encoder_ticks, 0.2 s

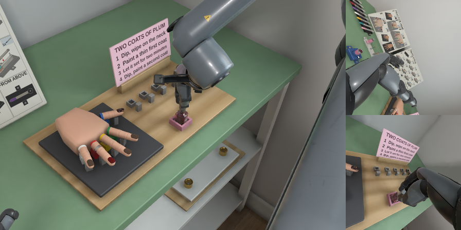R joints 96 89 -126 126 -136 69 -52, 413 -361 80, 2 -2 -100, 56 -83 3, 8, tips 17 34 124, 24 58 125, 6 59 125, -14 43 56. L joints -34 23 0 130 -87 22 -142, 441 168 267, 48 -86 15, -86 -43 28, 96, tips 17 13 122, 29 -106 123, 6 -107 125, -18 -107 121. Torso joints 684. Base. Camera 133 280 702, 31 -65 -69, -87 -49 8
3137,3065,610,3485,499,2831,1457,8,17,34,124,24,58,125,6,59,125,-14,43,56,1656,2306,2051,3530,1054,2297,427,96,17,13,122,29,-106,123,6,-107,125,-18,-107,121,684,0,0,2048

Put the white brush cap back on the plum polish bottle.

3114,3028,650,3454,565,2887,1522,0,19,52,117,24,48,121,6,50,121,-14,43,56,1656,2308,2052,3532,1052,2296,433,96,17,13,122,29,-106,124,6,-107,125,-18,-107,121,683,0,0,2048
